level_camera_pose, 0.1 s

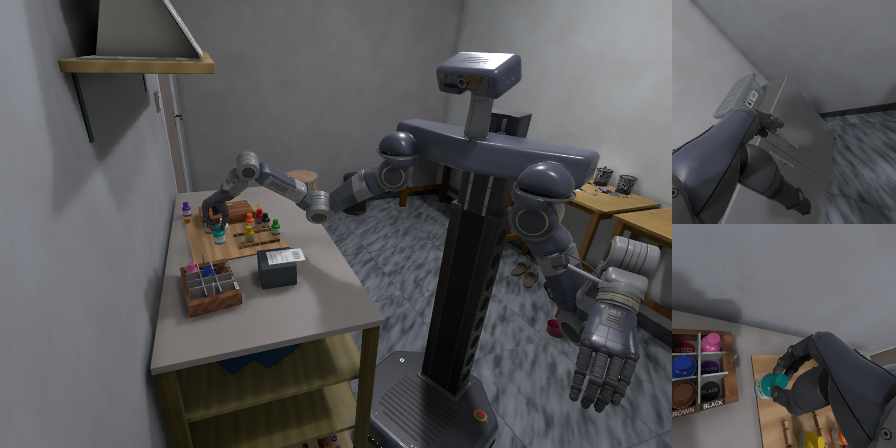R -367 531 1051, 0 100 0, -98 0 19, 13, tips 16 32 124, 24 59 125, 6 60 125, -10 43 56, -22 42 51. L 443 508 453, -12 98 -16, 58 20 79, 96, tips 15 12 123, 21 -106 124, 4 -106 125, -13 -107 122, -28 -104 102. Base. Camera 680, 1 44 90, 100 -3 0
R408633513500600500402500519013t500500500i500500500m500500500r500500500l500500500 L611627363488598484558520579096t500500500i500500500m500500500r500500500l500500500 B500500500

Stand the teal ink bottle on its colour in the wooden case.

R410632497500600500402500519000t502519494i498490496m500491496
